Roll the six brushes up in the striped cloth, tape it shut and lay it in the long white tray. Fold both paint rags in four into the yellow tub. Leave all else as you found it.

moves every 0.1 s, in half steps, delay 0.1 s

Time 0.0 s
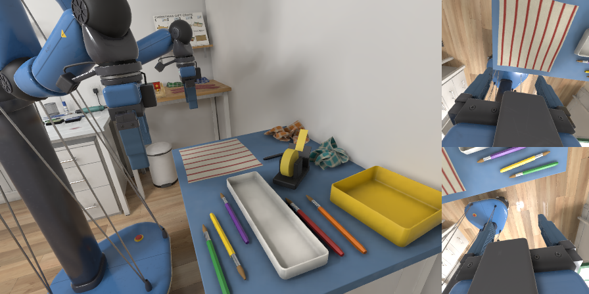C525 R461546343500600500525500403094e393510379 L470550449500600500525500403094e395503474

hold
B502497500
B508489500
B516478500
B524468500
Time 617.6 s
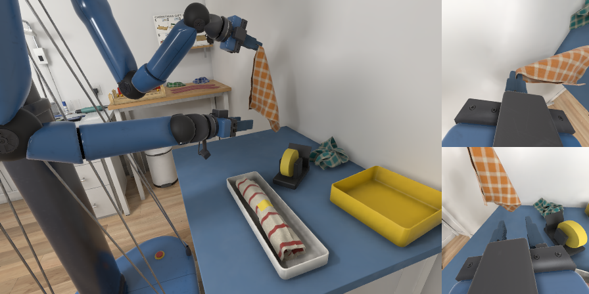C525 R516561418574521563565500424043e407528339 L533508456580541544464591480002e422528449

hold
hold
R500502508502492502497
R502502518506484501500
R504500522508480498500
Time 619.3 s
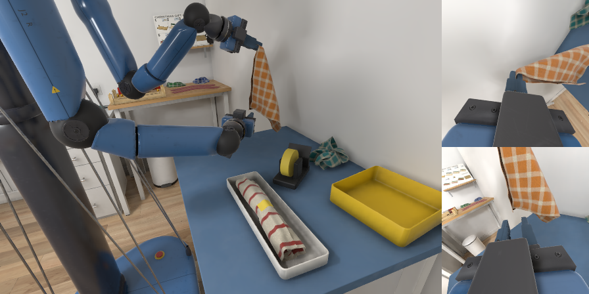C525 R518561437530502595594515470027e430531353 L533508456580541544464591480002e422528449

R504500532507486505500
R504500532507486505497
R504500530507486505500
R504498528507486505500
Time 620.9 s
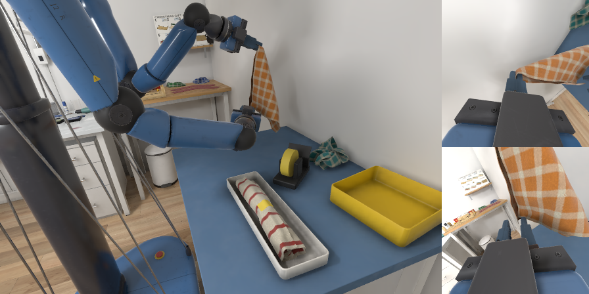C525 R521560452515496599596523486024e447528361 L533508456580541544464591480002e422528449

R502496520
R504496520
R502498512
hold
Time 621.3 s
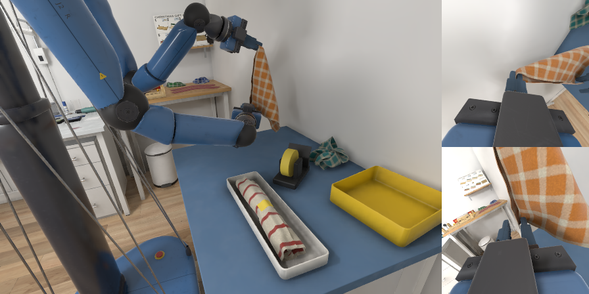C525 R521559456515496599596523486024e449527363 L533508456580541544464591480002e422528449

hold
hold
R500500498500500500476
hold
hold
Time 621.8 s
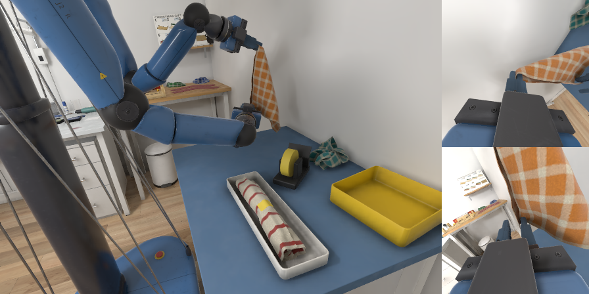C525 R521560456515496599596523486024e449527364 L533508456580541544464591480002e422528449

hold
hold
hold
hold
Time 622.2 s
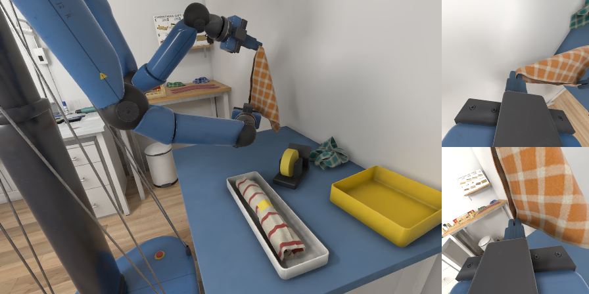C525 R521560456515496599596523486002e449527363 L533508456580541544464591480002e422528449

hold
hold
hold
hold
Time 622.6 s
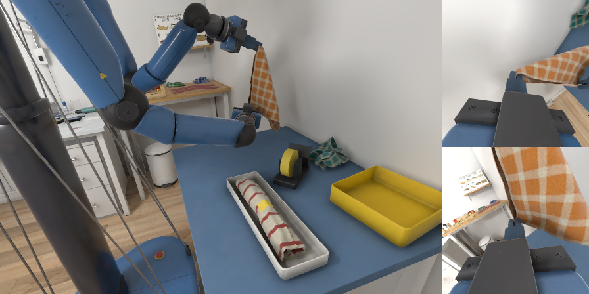C525 R521560456515496599596523486002e449527363 L533508456580541544464591480002e422528449

hold
hold
hold
hold
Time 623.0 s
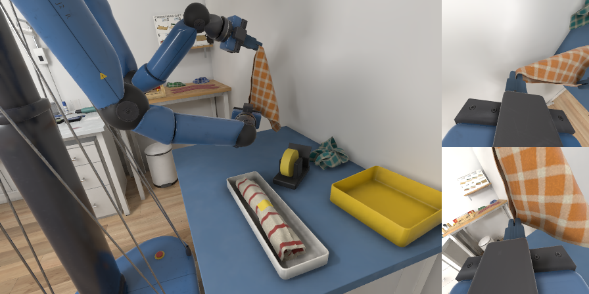C525 R521560456515496599596523486002e449527364 L533508456580541544464591480002e422528449

hold
hold
R493498493492500500500 L493500506487498498500
R487496486483502497500 L488502513475496497500
R484496483483504495500 L485502515471496496500
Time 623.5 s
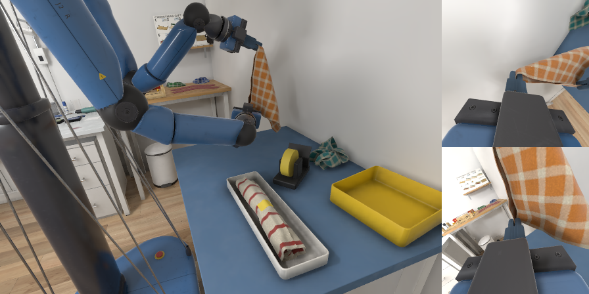C525 R521560456515498599596523485002e448528363 L533509457580542543465591476002e422528449

R486496480482504493500 L485502515471496496500
R486496482482504493500 L484500513471496496500
R486496482481504496500 L486500513471494496500
R488496482481504496500 L486502513471494496500
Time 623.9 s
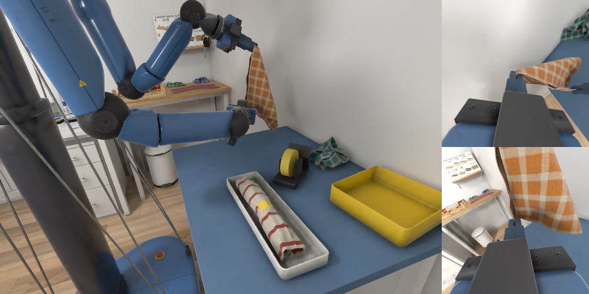C525 R517559452518512598597516480002e439530358 L530509460581548535469584456002e420529451

R489494484483504495500 L486502513470496494500
R489494484483504495500 L486502513470496494500
R489496484481504496500 L486502513471496496500
R489496486480504494500 L486502513471494496500
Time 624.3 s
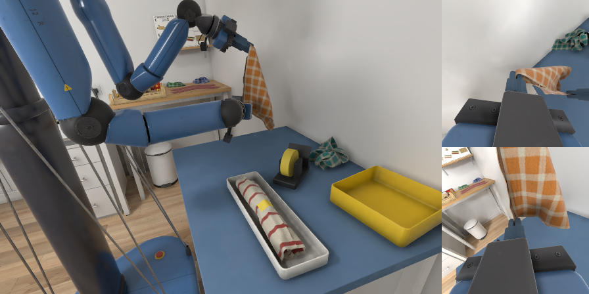C525 R515558448522525594596509475002e433531354 L527510463582551526475573436002e417529453

R489496486482504493500 L486502513471494496500
R491494486483504495500 L486502511471496496500
R491494486481504496500 L486500511471496496500
R491494487481504496500 L486500511471496496500
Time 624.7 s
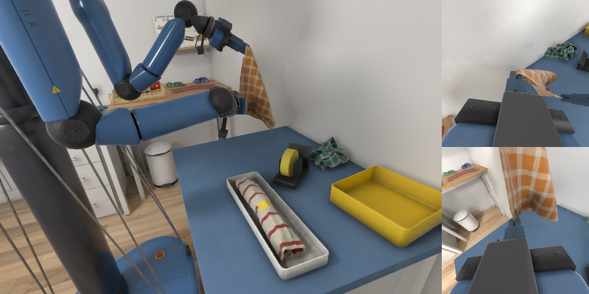C525 R513557444526537589596501471002e428531352 L524510465583554517479557421002e414530455

R491494487483502495500 L488500513470496494500
R491494487483502495500 L488502513471494496500
R494494489483502495500 L486502511471494498500
R494494489484498493500 L486502509472494502500
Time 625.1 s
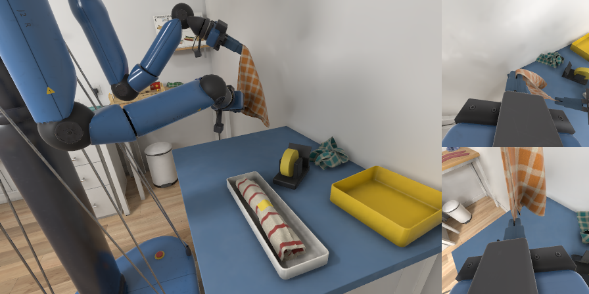C525 R511556441530548582595494469002e426531351 L521510468584554508484538409002e411530457

R494492489484496493500 L486504511472494504500
R494492491486496493500 L486506511472494504500
R494492491486498493500 L486506511470494504500
R494492489486498493500 L486506511470494504500
